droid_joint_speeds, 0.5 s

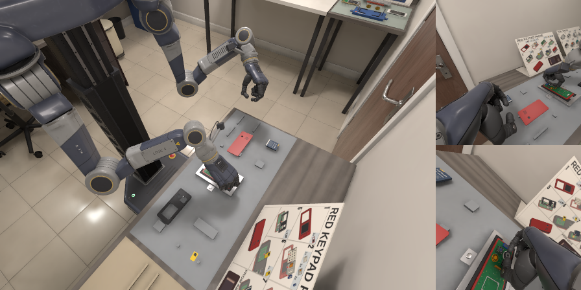R joints 5 31 -57 85 -5 -81 51, 502 2 18, 0 -7 -100, 100 2 0, 4, tips 17 32 107, 18 60 108, 7 44 67, -10 42 60, -22 40 55. L joints 47 15 1 105 59 -104 -28, 411 296 137, 8 -52 -85, -96 19 -21, 6, tips 18 -32 106, 18 -62 108, 6 -43 74, -10 -40 66, -21 -39 59. Torso joints 614. Base. Camera 685 -276 736, -34 45 -82, 81 58 -2

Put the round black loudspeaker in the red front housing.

[0.00, 0.00, 0.00, 0.00, 0.00, 0.00, 0.00, 0.90, 0.000, -0.010, 0.002, 0.000, 0.009, 0.002, 0.000, 0.000, 0.000, 0.000, 0.000, 0.000, 0.000, 0.000, 0.000, 0.00, 0.00, 0.00, 0.00, 0.00, 0.00, 0.00, 0.94, 0.000, 0.000, 0.000, 0.000, 0.000, 0.000, 0.000, 0.000, 0.000, 0.000, 0.000, 0.000, 0.000, 0.000, 0.000, 0.000, 0.000, 0.000, 0.000]
